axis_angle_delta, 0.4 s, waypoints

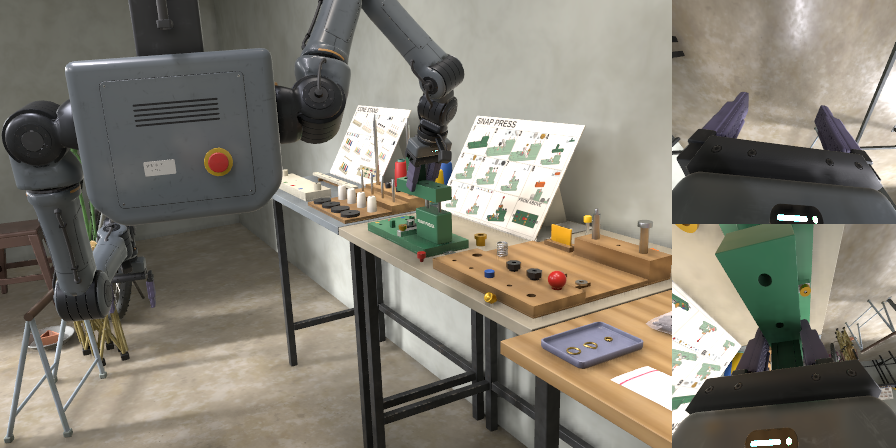R 292 -528 953, 41 9 -91, -24 97 -1, 44. L 469 221 673, 0 0 -100, 0 100 0, 94. Base. Camera -1126 -71 1268, 95 -16 -26, -19 -98 -7

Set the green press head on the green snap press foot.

right position: 0.0 0.0 -0.4; rotation: 0.73 0.54 0.41 0.9; gripper: 3.4
left position: 0.0 0.0 0.0
base: 0.0 0.0 0.0
